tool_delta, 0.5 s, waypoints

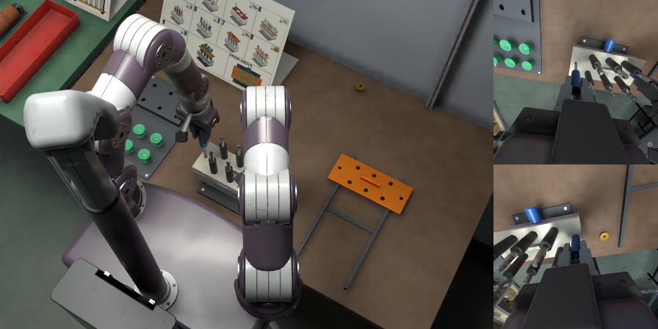R 4 1425 700, 0 100 0, 86 0 -51, 18. L -158 1358 794, 0 100 0, 86 0 -51, 18. Base. Camera 1573, -3 89 46, 100 3 0

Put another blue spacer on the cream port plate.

R501500500500499500482 L500500509500499500482 B499501500
